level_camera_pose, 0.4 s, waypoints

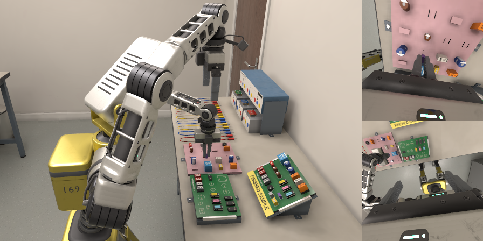R 89 317 822, 0 100 0, 12 0 -99, 110. L 122 742 1114, 0 100 0, 100 0 7, 8. Base. Camera 793, 0 46 89, 100 -1 0
R522579456500600500512500401110 L530686529500600500600500507008 B500500500

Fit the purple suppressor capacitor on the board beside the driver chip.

L529681492500600500600500507000
